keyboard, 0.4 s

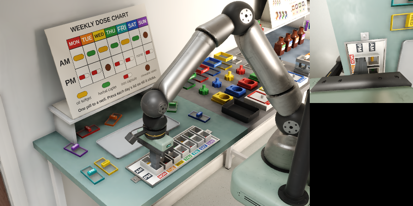R -4 739 868, 0 100 0, -70 1 72, 0. Base. Camera 1616, 0 51 86, 100 1 0

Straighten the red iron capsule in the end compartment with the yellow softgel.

> r18 s1
